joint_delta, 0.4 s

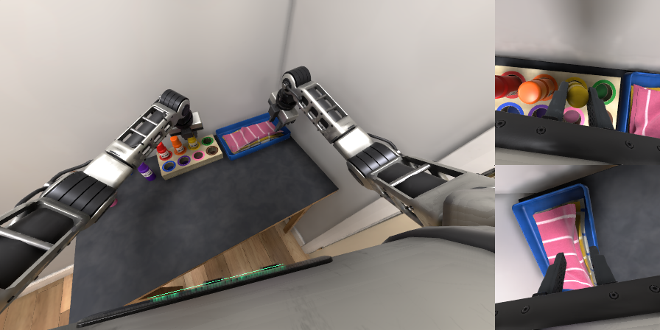R joints 44 23 -31 75 -144 88 -83, 580 -223 875, 28 7 -96, -93 -24 -29, 36. L joints 52 10 -50 62 26 -79 45, 611 108 851, 39 6 -92, 14 -99 0, 29. Torso joints 451. Base. Head -12 55. Camera 110 -15 1313, 56 -12 -82, -21 -98 0

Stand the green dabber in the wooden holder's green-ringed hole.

L500501501501501498500517 B500500500 E500500
